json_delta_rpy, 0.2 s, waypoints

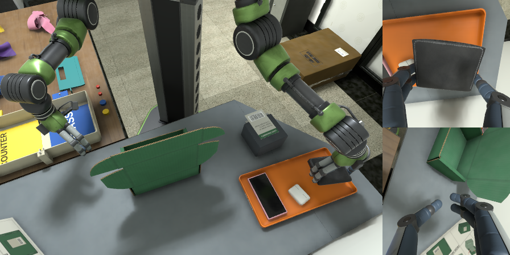R 564 -47 151, 20 63 -75, 23 71 66, 15, tips 0 -16 146, 12 16 147, -12 15 146. L 374 725 79, 8 4 -100, -43 90 0, 102, tips 0 58 147, 12 -61 147, -12 -61 148. Base. Camera 806 386 821, -52 -17 -84, -30 95 0

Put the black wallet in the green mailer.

{"right": {"position": {"x": -0.4, "y": -0.6, "z": 0.0}, "rotation": {"roll": 0.1, "pitch": 0.0, "yaw": 0.0}, "thumb": {"thumb_x": 0.0, "thumb_y": -0.3, "thumb_z": 0.6}, "index": {"index_x": 0.0, "index_y": 0.0, "index_z": 0.1}, "middle": {"middle_x": 0.0, "middle_y": 0.6, "middle_z": 0.5}}, "left": {"position": {"x": -1.4, "y": -15.8, "z": 8.7}, "rotation": {"roll": -0.1, "pitch": 0.1, "yaw": 0.5}, "grip": 0.69, "thumb": {"thumb_x": 0.0, "thumb_y": -17.9, "thumb_z": 1.2}, "index": {"index_x": 0.0, "index_y": 13.3, "index_z": 1.4}, "middle": {"middle_x": 0.0, "middle_y": 14.4, "middle_z": 1.7}}, "base": {"forward": 0.0, "left": 0.1, "turn_left": 0.0}}
